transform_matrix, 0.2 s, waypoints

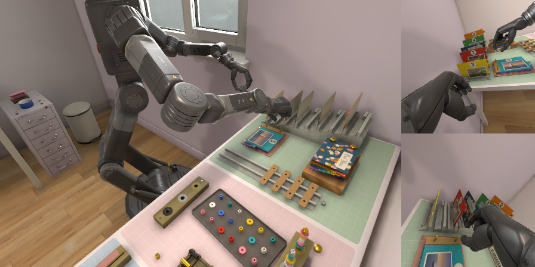R 516 -334 111, 34 19 -92, 93 8 36, 9, tips 15 30 124, 15 64 125, 6 44 74, -10 40 66, -21 39 59. L 491 -41 116, -7 -37 -93, -80 58 -18, 31, tips 15 -24 124, 21 -70 125, 4 -69 125, -12 -70 122, -28 -72 109. Base. Camera 1 -998 644, 21 77 -60, 95 -31 -7
right matrix: -0.142 0.931 0.336 0.516 0.978 0.079 0.194 -0.334 0.154 0.356 -0.922 0.111; gripper: 0.009; thumb: 0.015 0.030 0.124; index: 0.015 0.064 0.125; middle: 0.006 0.044 0.074; ring: -0.010 0.040 0.066; little: -0.021 0.039 0.059
left matrix: -0.600 -0.797 -0.065 0.491 -0.727 0.578 -0.371 -0.041 0.334 -0.176 -0.926 0.116; gripper: 0.031; thumb: 0.015 -0.024 0.124; index: 0.021 -0.070 0.125; middle: 0.004 -0.069 0.125; ring: -0.012 -0.070 0.122; little: -0.028 -0.072 0.109
base: 0.000 0.000 0.000

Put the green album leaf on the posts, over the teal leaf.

right matrix: 0.020 0.914 0.406 0.519 0.938 -0.157 0.309 -0.351 0.346 0.375 -0.860 0.133; gripper: 0.010
left matrix: -0.600 -0.797 -0.065 0.491 -0.727 0.578 -0.371 -0.041 0.333 -0.176 -0.926 0.116; middle: 0.004 -0.070 0.125
